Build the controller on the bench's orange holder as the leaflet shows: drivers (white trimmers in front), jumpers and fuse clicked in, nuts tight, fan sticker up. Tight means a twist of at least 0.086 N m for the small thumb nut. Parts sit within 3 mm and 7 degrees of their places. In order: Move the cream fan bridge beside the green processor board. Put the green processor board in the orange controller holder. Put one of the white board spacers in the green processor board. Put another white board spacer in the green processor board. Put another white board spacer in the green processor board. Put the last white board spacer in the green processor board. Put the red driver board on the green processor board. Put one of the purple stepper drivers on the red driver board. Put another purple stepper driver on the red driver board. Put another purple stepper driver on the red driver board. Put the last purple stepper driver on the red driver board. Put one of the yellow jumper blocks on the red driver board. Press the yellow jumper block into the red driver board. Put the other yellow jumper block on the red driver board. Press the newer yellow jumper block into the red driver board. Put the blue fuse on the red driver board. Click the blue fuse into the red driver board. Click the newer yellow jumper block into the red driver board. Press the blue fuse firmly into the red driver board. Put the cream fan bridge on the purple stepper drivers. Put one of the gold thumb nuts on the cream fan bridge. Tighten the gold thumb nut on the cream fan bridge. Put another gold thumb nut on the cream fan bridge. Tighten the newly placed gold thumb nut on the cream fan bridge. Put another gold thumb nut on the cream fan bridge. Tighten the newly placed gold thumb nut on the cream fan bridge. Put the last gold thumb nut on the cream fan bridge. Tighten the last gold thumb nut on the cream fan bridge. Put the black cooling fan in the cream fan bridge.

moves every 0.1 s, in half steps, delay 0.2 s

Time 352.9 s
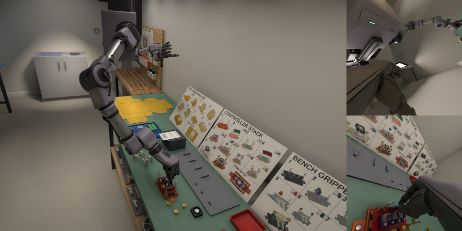C526 R511666425512596476597483483000t515540625i521552626m505544574r489540566l473538560e432560437 L507559613587482454549539578096t515512623i526395624m505394625r484394622l460398603e405581690

R500506500t501504499i500495499m500500497r500500497l500500497
R500506500m500500497r500500497l500500498
Rm500500497l500501498
Rt502509497i499491497m500500497r500501498
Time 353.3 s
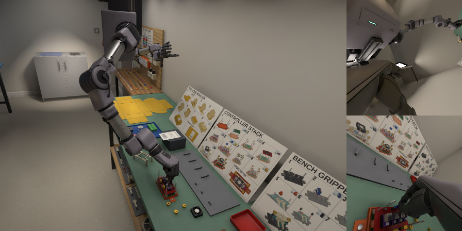C526 R511667425513596476597483483000t514541624i521550625m505544571r489540563l473538557e431563438 L507559613587482454549539578096t515512623i526395624m505394625r484394622l460398603e405581690

Rt503513495i499486494m500500497r500501498l500501498
Rm500500497r500501497l500501498
Rm500500497
R498504502t503512496m500500497r500501497l500501498
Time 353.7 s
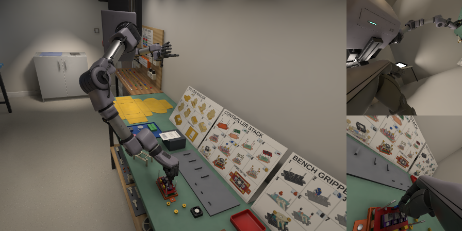C526 R511667425513596476597483483000t514542624i521549625m505544567r488541560l473539554e431563438 L507559613587482454549539578096t515512623i526395624m505394625r484394622l460398603e405581690

R499504504m500501498l500501498
R497506506m500501498
R497510504r500501499
R497510504
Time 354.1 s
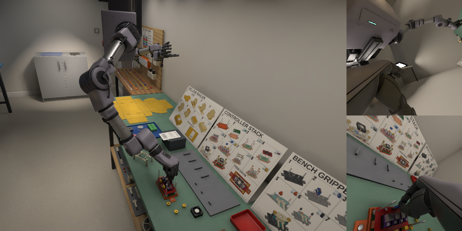C526 R511667426513596476597483483000t513542624i521549625m505544564r488542556l472540552e431563438 L507559613587482454549539578096t515512623i526395624m505394625r484394622l460398603e405581690

hold
R494508501
hold
hold
